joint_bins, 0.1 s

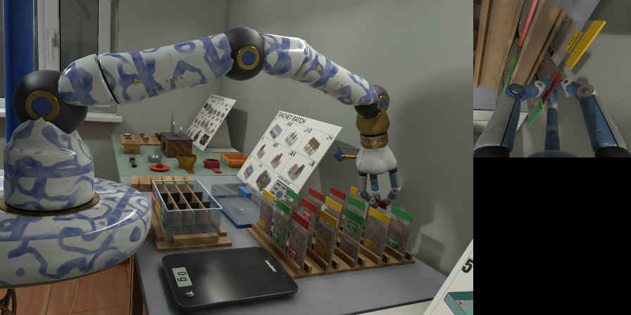R joints -7 63 13 45 -11 54 1, 767 179 108, 30 9 -95, 92 25 31, 5, tips 0 -11 146, 9 5 145, -8 5 145. Torso joints 513. Base. Camera 316 -609 367, 11 97 -21, 99 -10 9

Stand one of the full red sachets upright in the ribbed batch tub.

128 126 128 129 128 128 128 6 128 128 128 128 128 128 128 128 128 128 128 128 128
